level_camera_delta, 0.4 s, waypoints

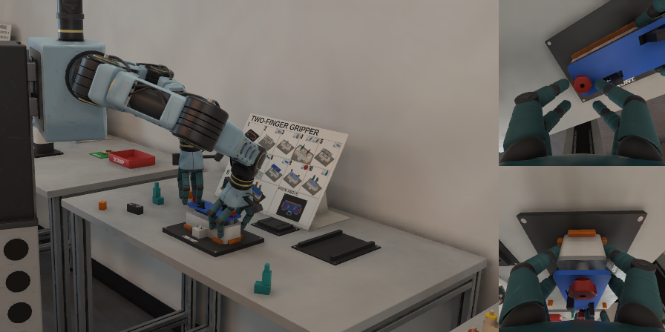R -38 554 1531, -23 94 25, -74 0 -67, 52, tips 18 -33 131, 19 35 131, -19 35 131, -19 -33 131. L -146 505 1625, 0 100 0, 26 0 -97, 34, tips 19 25 131, 19 -25 131, -19 -25 131, -19 25 131. Base. Camera 1422, 1 25 97, 100 -4 0

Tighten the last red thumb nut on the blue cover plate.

R500500500500500500485t500519496i501469491m501469491r501530491 L504500491500437499500t500501500i500500500m500500500r500500500 B500500500
